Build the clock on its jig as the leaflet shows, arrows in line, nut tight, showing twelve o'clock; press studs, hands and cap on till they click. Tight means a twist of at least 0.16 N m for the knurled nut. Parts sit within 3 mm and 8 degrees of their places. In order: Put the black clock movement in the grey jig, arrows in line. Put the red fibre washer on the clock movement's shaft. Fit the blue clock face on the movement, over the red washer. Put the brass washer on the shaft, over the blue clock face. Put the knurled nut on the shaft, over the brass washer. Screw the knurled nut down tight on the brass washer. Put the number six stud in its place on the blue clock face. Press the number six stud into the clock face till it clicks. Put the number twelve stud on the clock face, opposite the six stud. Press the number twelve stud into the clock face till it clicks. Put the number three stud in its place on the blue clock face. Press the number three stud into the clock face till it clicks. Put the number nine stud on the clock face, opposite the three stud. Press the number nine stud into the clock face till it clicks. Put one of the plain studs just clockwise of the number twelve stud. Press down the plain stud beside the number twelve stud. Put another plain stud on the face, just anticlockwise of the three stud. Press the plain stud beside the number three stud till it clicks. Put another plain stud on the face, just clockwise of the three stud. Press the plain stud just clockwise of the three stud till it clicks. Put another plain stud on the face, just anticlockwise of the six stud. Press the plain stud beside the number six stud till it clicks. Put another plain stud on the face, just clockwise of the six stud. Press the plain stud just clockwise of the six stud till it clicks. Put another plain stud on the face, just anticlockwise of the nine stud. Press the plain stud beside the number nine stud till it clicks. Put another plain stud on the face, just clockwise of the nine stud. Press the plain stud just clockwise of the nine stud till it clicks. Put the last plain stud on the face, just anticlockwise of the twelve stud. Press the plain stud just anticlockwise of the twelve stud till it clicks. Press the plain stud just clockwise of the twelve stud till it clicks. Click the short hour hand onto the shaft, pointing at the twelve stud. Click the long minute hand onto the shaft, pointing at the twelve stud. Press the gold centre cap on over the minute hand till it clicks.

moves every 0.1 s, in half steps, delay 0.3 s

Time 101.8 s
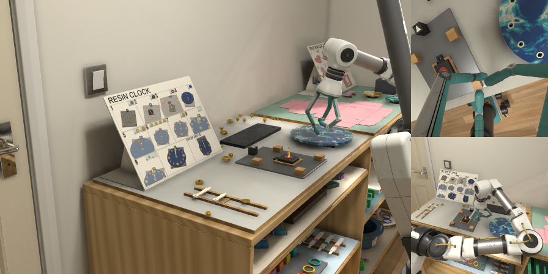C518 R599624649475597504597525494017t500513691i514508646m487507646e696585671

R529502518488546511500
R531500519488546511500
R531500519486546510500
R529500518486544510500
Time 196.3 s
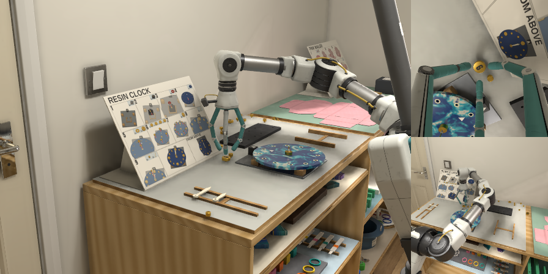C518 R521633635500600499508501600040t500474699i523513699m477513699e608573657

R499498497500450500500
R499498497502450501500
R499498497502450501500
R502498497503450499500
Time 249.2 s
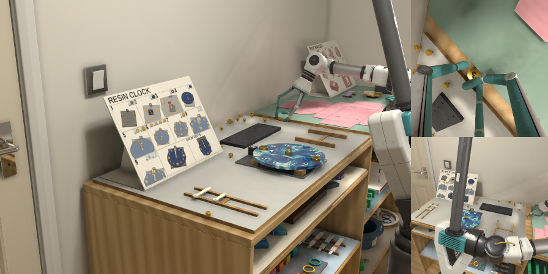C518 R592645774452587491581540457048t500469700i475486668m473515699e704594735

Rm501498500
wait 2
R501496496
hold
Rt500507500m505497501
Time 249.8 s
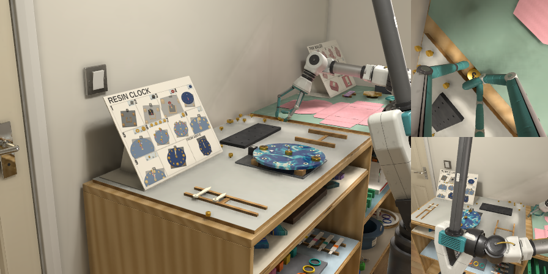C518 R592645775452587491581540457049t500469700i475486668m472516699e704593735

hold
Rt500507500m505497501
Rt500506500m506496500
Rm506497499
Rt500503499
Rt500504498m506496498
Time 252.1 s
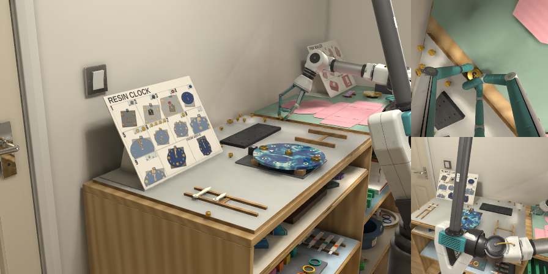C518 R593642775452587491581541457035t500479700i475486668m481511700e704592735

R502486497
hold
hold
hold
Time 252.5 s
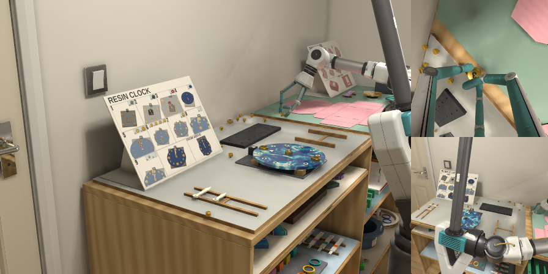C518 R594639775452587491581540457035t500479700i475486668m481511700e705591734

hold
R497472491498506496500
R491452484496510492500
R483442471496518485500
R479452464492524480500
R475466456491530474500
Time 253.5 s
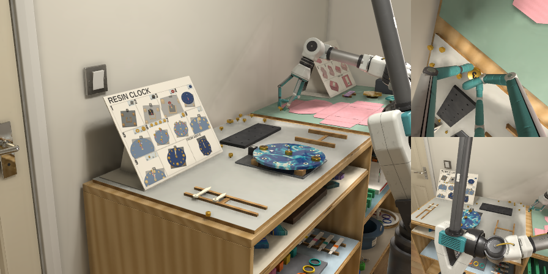C518 R592631770460591493578530446035t500479700i475486668m481511700e698585735

R473496455494532474500e439462494
R473496455495534475500e436466494
R473500455495534475500e436472490
R473506455497534476500
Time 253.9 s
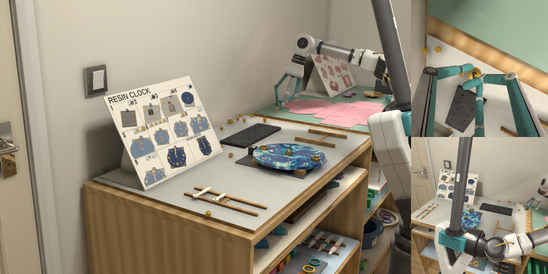C518 R588630763472596495570517431035t500479700i475486668m481511700e690580735

R473514455500534476500
R475524459500530478500
R481532465501526481500
R488538475501518488500
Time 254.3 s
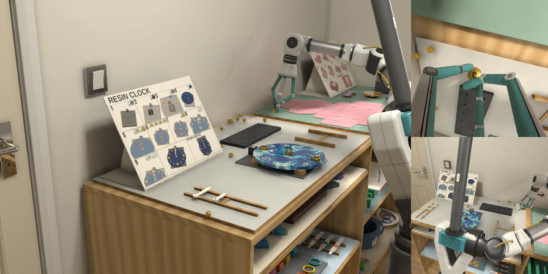C518 R585630757485599496558506418035t500479700i475486668m481511700e680574733

R493540485
R496528492
R499514494
hold
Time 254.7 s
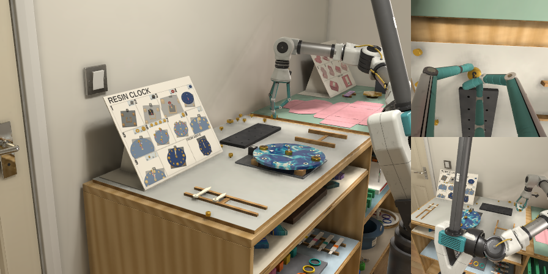C518 R582635751496600498545500410035t500479700i475486668m481511700e672572732

hold
hold
R499502497
R499504497
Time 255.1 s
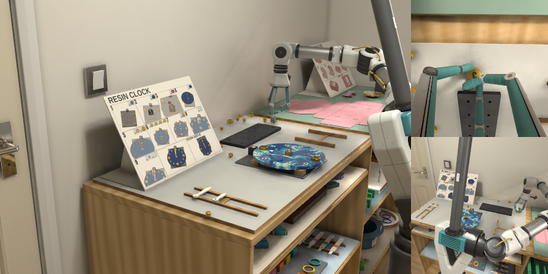C518 R581639751497600498543500410035t500479700i475486668m481511700e671573733

R499506497
R499504497
hold
hold
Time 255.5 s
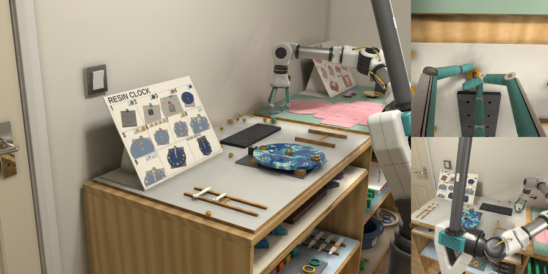C518 R581640750497600498543500410035t500479700i475486668m481511700e671573733

R501500498
Rt500501500m502499499
Rt500502500
hold
Rt500503499m501498500
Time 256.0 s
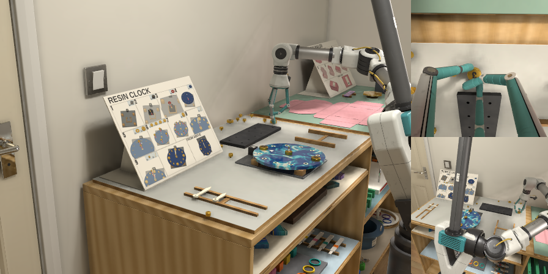C518 R581640750496600498543500410035t500479700i475486668m481511700e671574733

hold
hold
Rt500498500m499501500
hold
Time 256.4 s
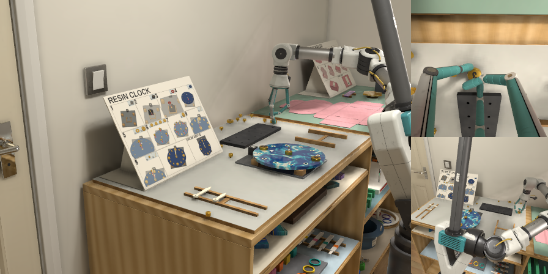C518 R581640751496600498543500410036t500479700i475486668m481513700e671574733

hold
Rt500498500m499500500
R501496496t500498500m499501500
Rt500498500m499500500
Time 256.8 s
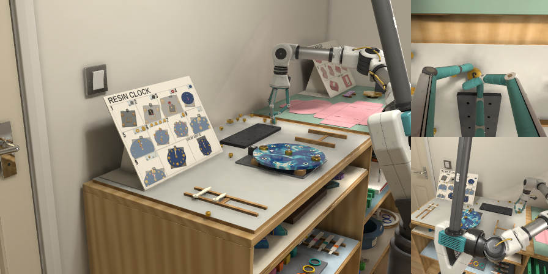C518 R581641751496600498543500410038t500478700i475486668m479514700e671574733

Rt500498500m498500500
Rt500498500
Rt500498500
Rt500498500m499500500
Rt500498500
Rt500498500m499500500
Rt500498500
Rt500498500
R501492498t500497500m497502499
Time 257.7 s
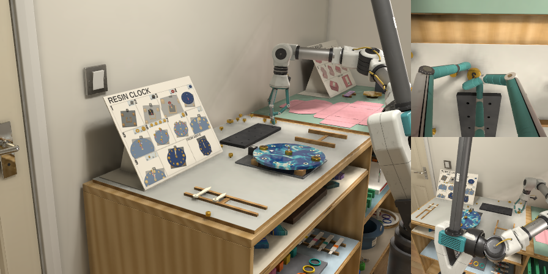C518 R581641751496600498543500410044t500472700i475486668m476514700e671574733

R501480498t500498500
R499468497
R498458496
R491450499501500498500
R479444502502500497500
R474448502503500495500
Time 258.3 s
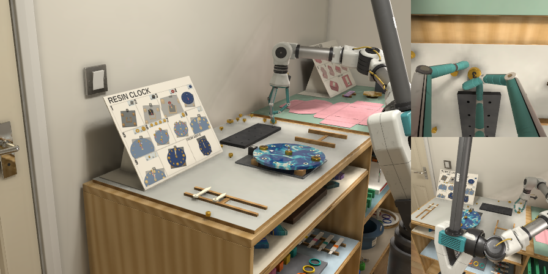C518 R581639751496600498543500410048t500469700i475486668m473516700e671573733

R480466501
hold
hold
hold
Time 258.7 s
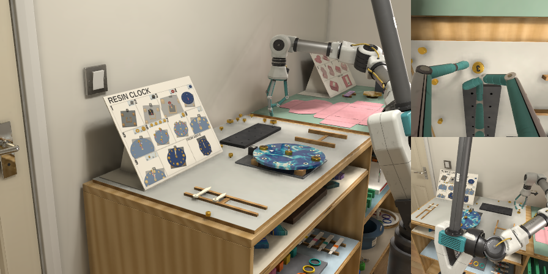C518 R579631751498600499543500410048t500469700i475486668m473516700e667570731

R499496497
Rt500505500i538522528m504497500
R499496497500492500500i543525528
R501498496500482500500i538521521
R501498496500468500500i519511507
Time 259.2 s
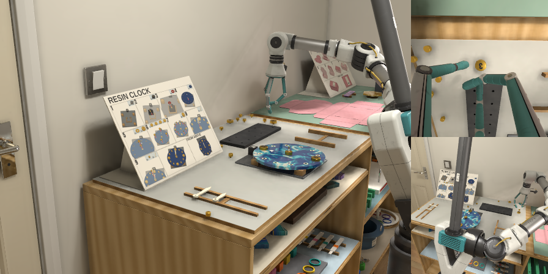C518 R578629752499600499543500410048t500469700i475486668m473516700e665569730

R501498496501460498500
R502498497501456498500
R501498496501454498500e494500498
R501500496500452500500
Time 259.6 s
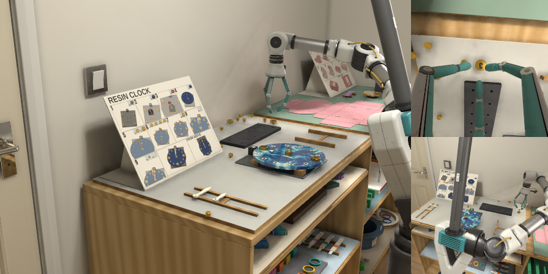C518 R577629751499600499550500414037t500474700i519511697m477513699e665569731

R501498496502452501500
R501498496502452501500
R501498496502452501500
R501500496501452498500
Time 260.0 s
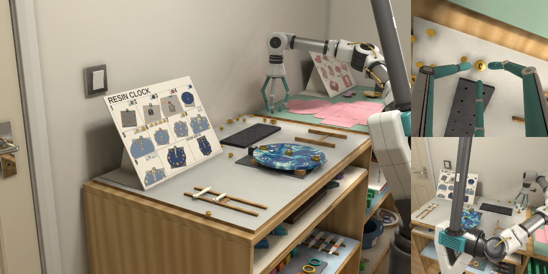C518 R578629751499600499571500429040t500474700i523513699m477513699e664569730

R501502496501452498500
R501504496501452498500
R501504496500452500500
R501506496500452500500
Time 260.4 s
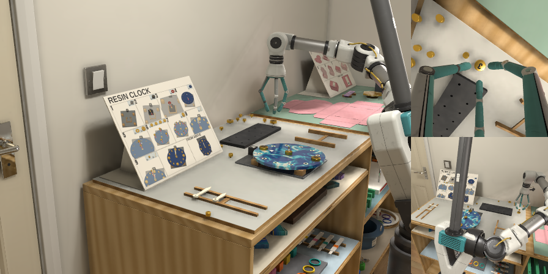C518 R577629751499600500587501451040t500474700i523513699m477513699e665570731

R501508496500454500500
R501514496501458498500
R501520496501464498500
R501518496500476500500
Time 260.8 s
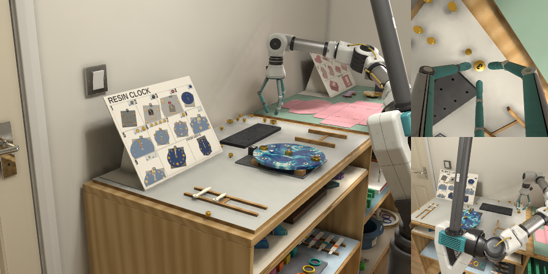C518 R578630751500600500597500476040t500474700i523513699m477513699e664571731

hold
hold
hold
hold
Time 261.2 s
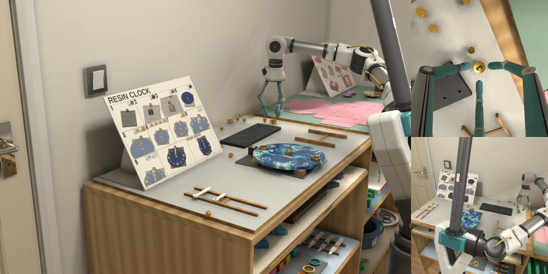C518 R578634751500600500600500497040t500474700i523513699m477513699e664573732

R499512497
R499526497
R499534497
R499532497
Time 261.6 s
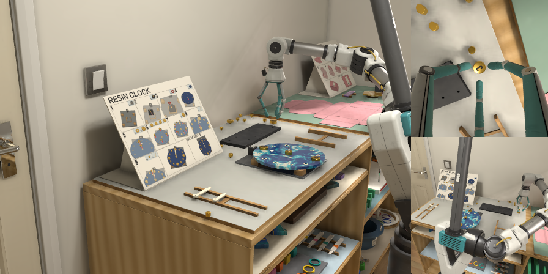C518 R578634751500600500600500499040t500474700i523513699m477513699e665573732

R501522496
hold
R501502496502500501500
hold
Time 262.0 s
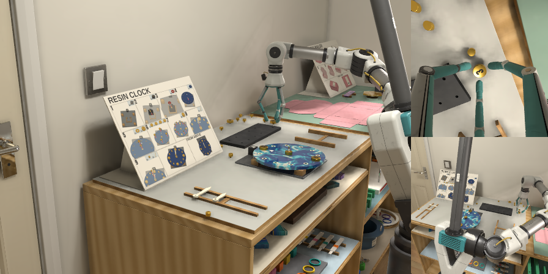C518 R577639751500600500600500499040t500474700i523513699m477513699e665575733

hold
hold
Rt500505500i496498500m504498500
hold
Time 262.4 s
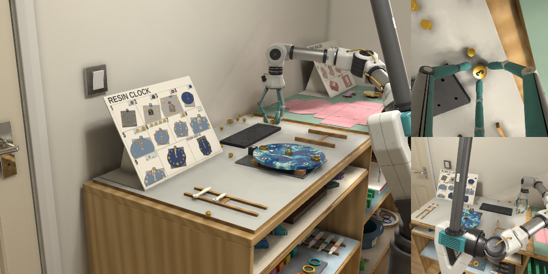C518 R577641750500600500600500499040t500474700i523513699m477513699e665576733

Rt500505500i496498500m504498500
Rt500505500i496497500m504498500
Rt500505500i496497500m504498500
Rt500505500i496497500m504498500
Rt500503499i496498499m504498499
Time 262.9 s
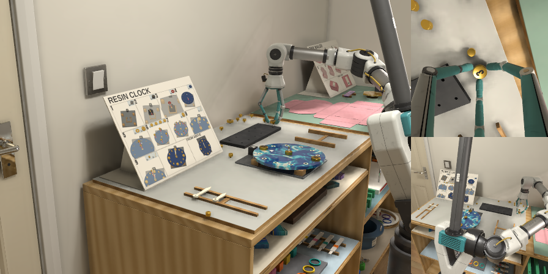C518 R577641750500600500600500499031t500479700i519511699m481511699e666576733

Rt500507497i491495496m509495496
Rt500511496i486492495m514491495
Rt500511496i486492495m514491495
R501486498
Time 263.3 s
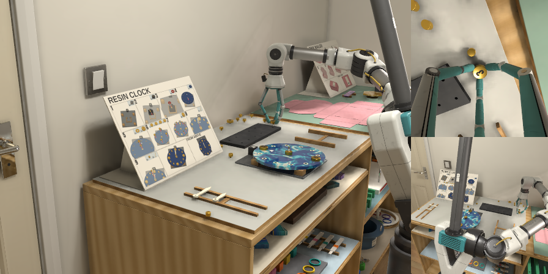C518 R577641750500600500600500499027t500482700i517510700m483510700e666576733

R501470498m514492495e492484494
R501446488500504500500e494478491
R503426475501510498500e492468487
R505426450501522498500
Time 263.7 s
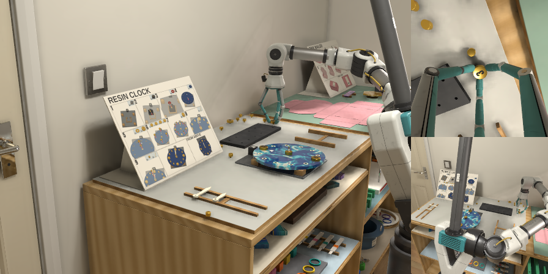C518 R577640750500600500600500499024t500483699i516510699m483510699e665576733

R508442425500534500500
R509466406500542500500
R510484398500546500500
R510492395500548500500
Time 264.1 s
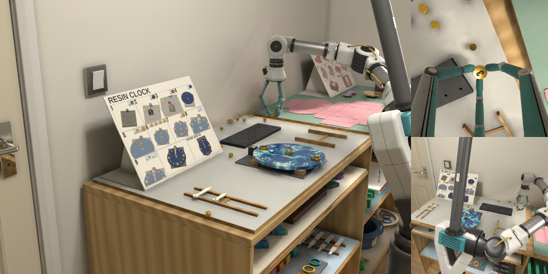C518 R578631748500600500600500494024t500483699i516510699m483510699e665571731

R511496393498548499500
R512496394498550499500e503482492
R512498394498550499500
R511498393500550500500
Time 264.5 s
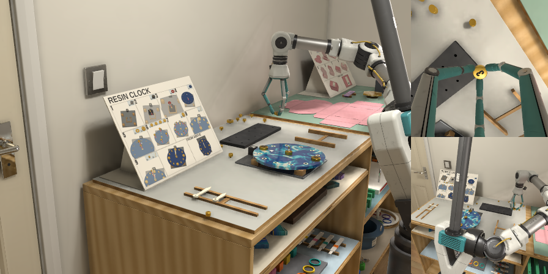C518 R579627733500600501595500470024t500483699i516510699m483510699e668568730

R511498393500548500500
R511498393497548501500
R511498393497548501500
R512498394497550501500
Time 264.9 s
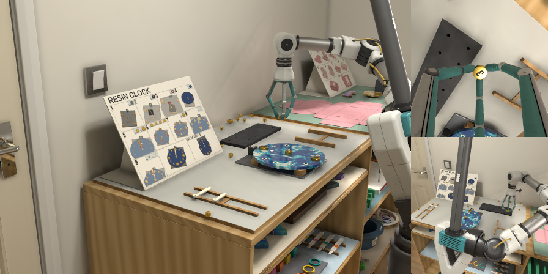C518 R581627716500600501583500445024t500483699i516510699m483510699e668564729

R512498394500550500500e484470481
R511496393500550500500e482468480
R511496393498548499500e477466477
R511498393498548499500t500509498i486492495e474470477
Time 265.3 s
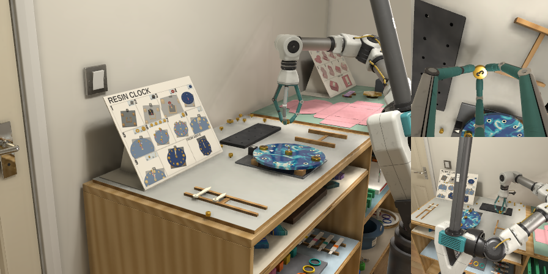C518 R583627699500600501565500424024t500483699i516510699m483510699e667560727

R510498395498548499500e472464471
R511498396500548500500
R510498395499550502500
R512498394499550502500e464476471
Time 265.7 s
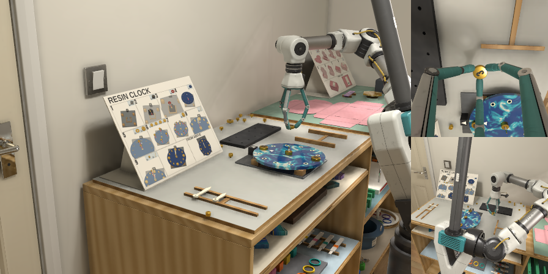C518 R584627682500600501542501409024t500483699i516510699m483510699e663554722

R512500394497550501500e455488474
R511506400498546499500
R510516412498540499500
R507518434498530499500
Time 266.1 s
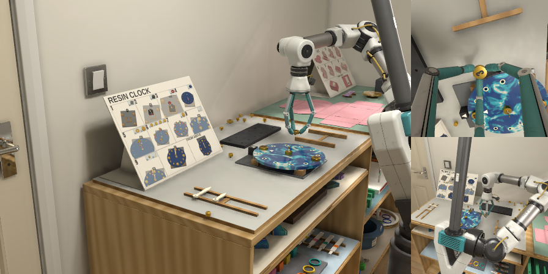C518 R586627665500600501516501401025t500483699i516510699m483510699e658547716

R506514460
hold
hold
hold
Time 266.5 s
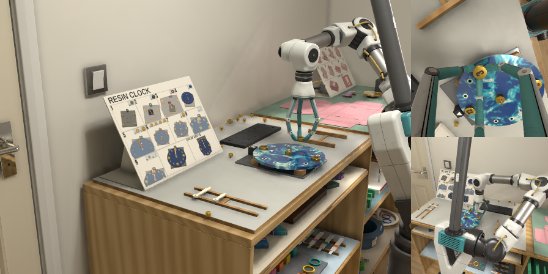C518 R587629651501600501492501400025t500483699i516510699m483510699e650544711

R499498497
hold
R499504497500498500500m515493495
R499508497500496500500
R501512498500494500500
R500512500
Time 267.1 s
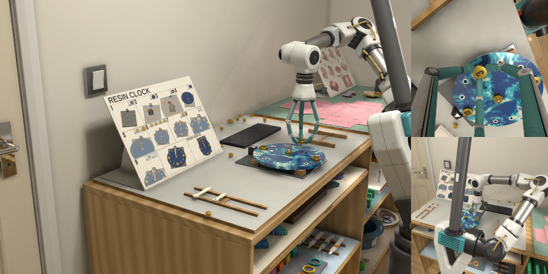C518 R588630649501600500489500401025t500483699i516510699m483510699e650544711

R500512500
R499510497
R499506497
hold
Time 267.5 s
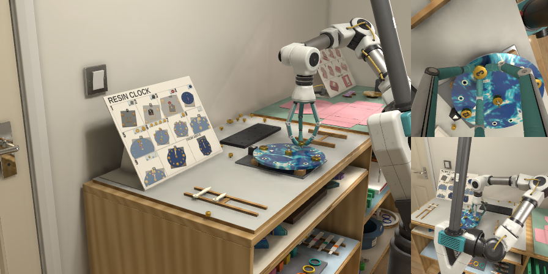C518 R588632649501600500492500400025t500483699i516510699m483510699e649545711

hold
hold
Rt500505499i493496498m507496498
Rt500499500i500500501m500500501
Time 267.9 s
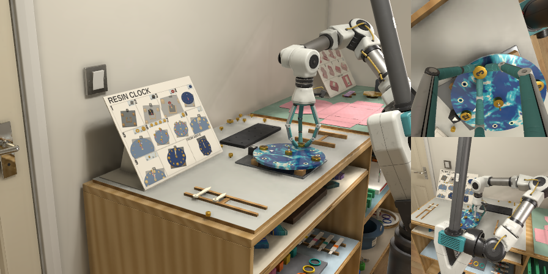C518 R588633649501600500492500400025t500483699i516510699m483510699e649545711

Ri501500500m499501500
Rt500498500i501501500m499501500
Rt500498500i501501499m498501499
Rt500497500i502501500
Rt500497500i502501500m498501500
Rt500497500
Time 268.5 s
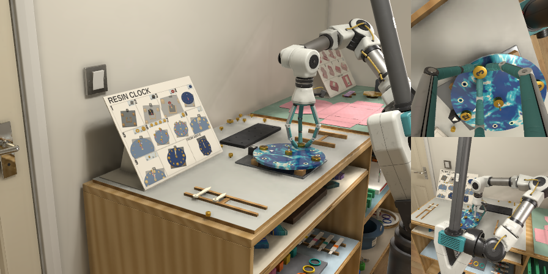C518 R587633649501600500492500400028t500481699i518511700m482511700e649545711

hold
R499496497
R500488493
R501476488
R499474477502498501500
